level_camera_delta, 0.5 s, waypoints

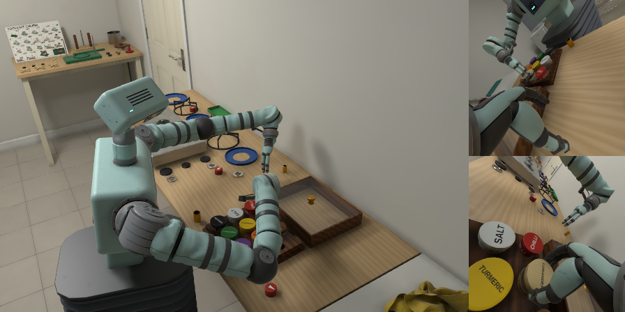R 71 893 1118, 0 100 0, 14 0 99, 51, tips 12 7 105, 20 71 105, 5 70 105. L 96 879 1403, 0 100 0, 15 0 99, 68, tips 12 1 105, 20 -79 105, 5 -79 105. Base. Camera 969, -2 51 86, 100 4 0

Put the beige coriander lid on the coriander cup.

R501510501500500500485t500517498i499491500m500492499 L508499507499478499483t500490500i500511500m500511500 B500500500
